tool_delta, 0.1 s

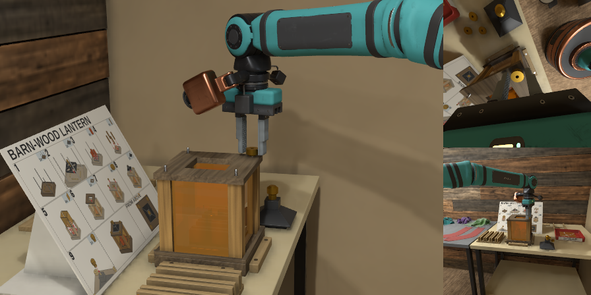R 57 312 1234, 0 100 0, 87 0 -48, 33. Camera 518, 0 24 97, 100 2 0

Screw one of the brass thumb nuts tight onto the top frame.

R500500499500500431500
